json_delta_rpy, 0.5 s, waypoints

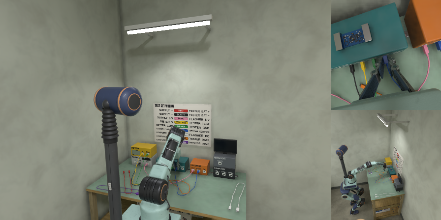R 750 136 791, 37 0 -93, -1 -100 -1, 14. Base. Camera -753 -380 1510, 92 37 -15, 37 -93 -3

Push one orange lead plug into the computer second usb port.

{"arm": {"position": {"x": -1.1, "y": -0.8, "z": 1.9}, "rotation": {"roll": -0.3, "pitch": 0.1, "yaw": -0.3}, "grip": 0.17}, "base": {"forward": -0.2, "left": 0.1, "turn_left": 0.0}}
